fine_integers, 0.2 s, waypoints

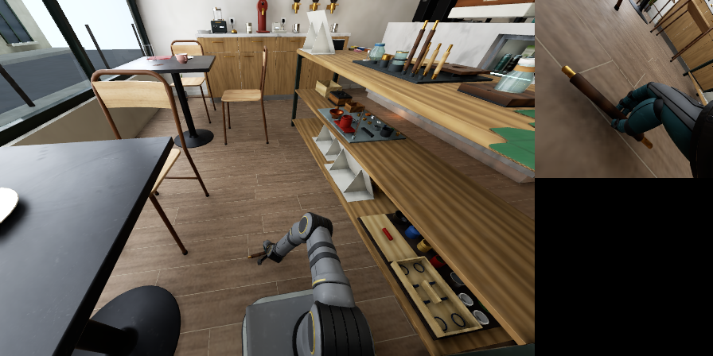R 494 74 35, 1 -1 -100, 99 12 1, 13, tips 13 27 104, 20 52 105, 6 52 105. Base. Head -9 41. Camera 23 146 1003, 74 -11 -66, -15 -99 0
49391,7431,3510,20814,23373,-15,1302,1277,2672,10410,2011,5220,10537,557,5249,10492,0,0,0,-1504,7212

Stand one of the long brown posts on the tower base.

49708,7196,8083,18976,23282,-33,0,1379,3890,9997,1911,4575,10279,513,4729,10253,7,-1,0,-1483,7209
